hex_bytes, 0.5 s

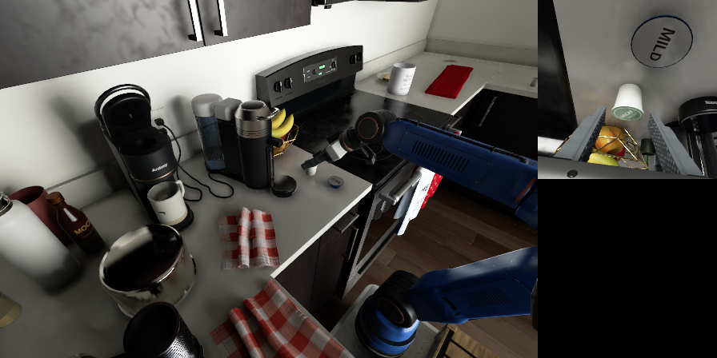R 133 521 731, -54 72 45, -64 0 -77, 66. Camera 574, -2 63 77, 100 4 0

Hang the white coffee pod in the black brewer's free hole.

7FC7F97FA8067ED7FA901
